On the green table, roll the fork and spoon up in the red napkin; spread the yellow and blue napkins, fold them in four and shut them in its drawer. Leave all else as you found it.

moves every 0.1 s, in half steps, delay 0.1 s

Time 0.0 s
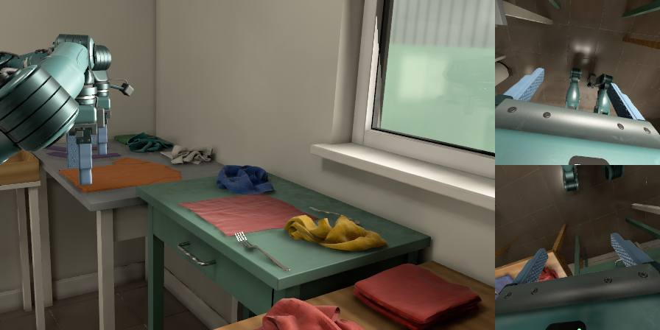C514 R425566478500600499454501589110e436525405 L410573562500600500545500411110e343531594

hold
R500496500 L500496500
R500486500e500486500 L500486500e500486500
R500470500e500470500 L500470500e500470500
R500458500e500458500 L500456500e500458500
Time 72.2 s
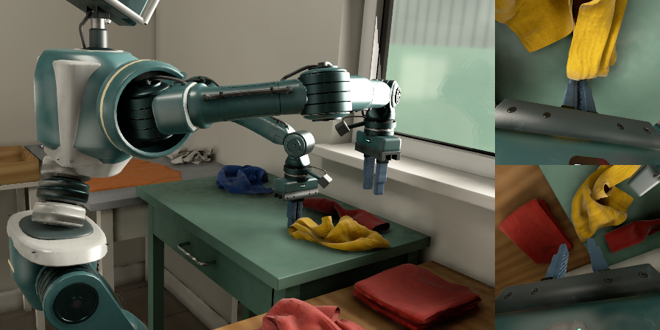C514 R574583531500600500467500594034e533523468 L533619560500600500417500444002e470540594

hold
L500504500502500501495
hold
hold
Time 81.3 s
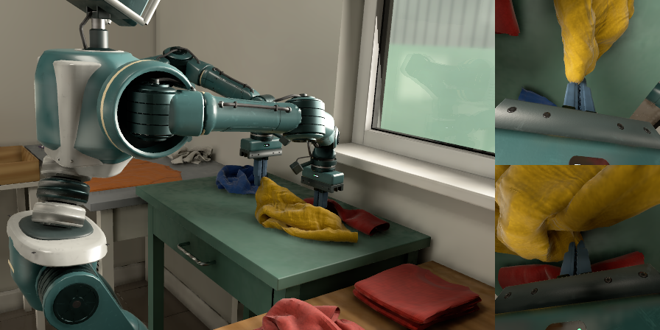C514 R552615581500600500438500578002e530539512 L511600596500600500417500444002e449522632

R500460491500510500500e507478485 L497470503
R499460488500512500500e507478481 L496470500
R500456487501518498500 L498468499501500498500
R499456484503526497500 L497466497503500497500
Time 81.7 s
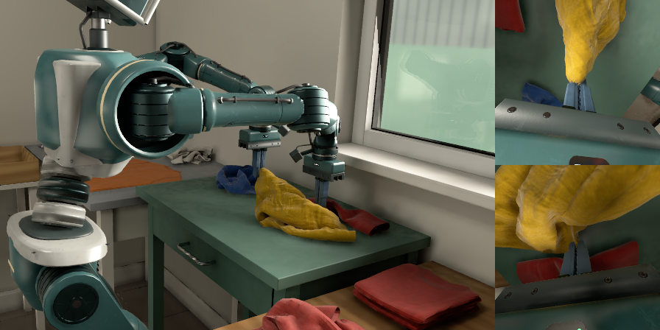C514 R552606579500600500445500583002e532533508 L511594597500600500417500444002e447518633

R498454481503530497500 L498464495503500497500
R497450479505532498500 L499462493503500495500
R497448474505530498500 L497460492503500495500
R496448472505530498500 L496460489504500495500
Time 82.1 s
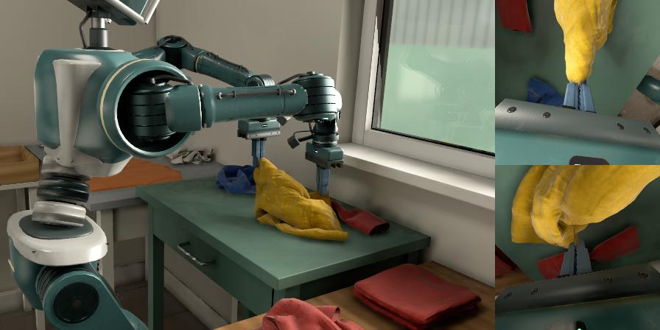C514 R552596575503600503464498593002e534527500 L510586596503600502417504444002e445514633

R495448469503532497500 L497458488503500497500
R494448466503532497500 L496458485502500496500
R493446464505530498500 L496456485503500495500e491470491
R492446461505530498500e496466452 L496456485503500495500e492468490
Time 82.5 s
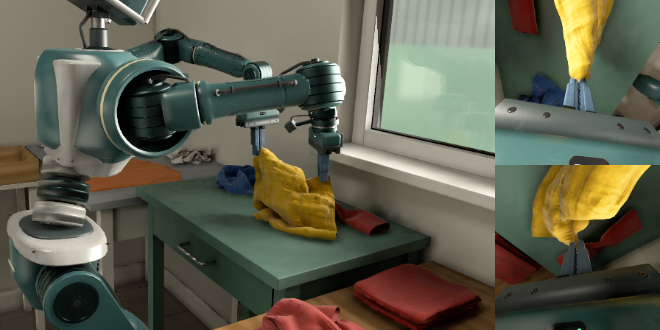C514 R551585568506600506485495599002e534521490 L509578593506600505418508444002e444508632

R492446461503530497500 L497456483503500497500
R491446463503532497500 L496458485503500497500
R491450463505532498500 L494458484503500495500
R490450465505530498500 L494458484503500495500
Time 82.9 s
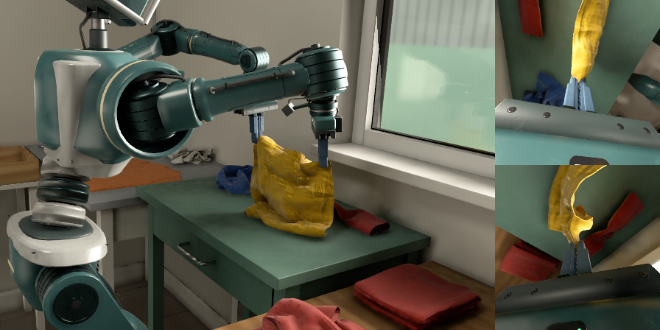C514 R549574560510599507508492599002e533514480 L509568590509599507418512444002e442503630

R490450465508530497500 L496458485505500494500
R487450465511530496500 L496460485506500492500
R488450464512530497500 L497460483507502490500
R488452464512530497500 L497458483507500490500e489468486
